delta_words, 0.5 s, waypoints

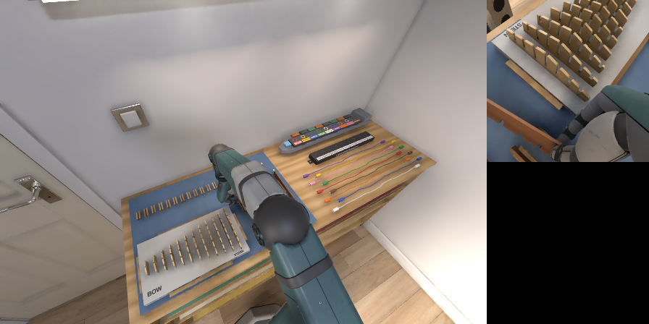R -21 685 397, 61 78 12, -67 59 -46, 0, tips 15 38 124, 17 54 125, 6 44 66. Base. Head 52 49. Camera 1562, 0 75 66, 100 0 0

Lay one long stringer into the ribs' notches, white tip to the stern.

R left 6 up 79 near 10 tipaway 2 cw 4t500504499i501496499m500500500 B500500500
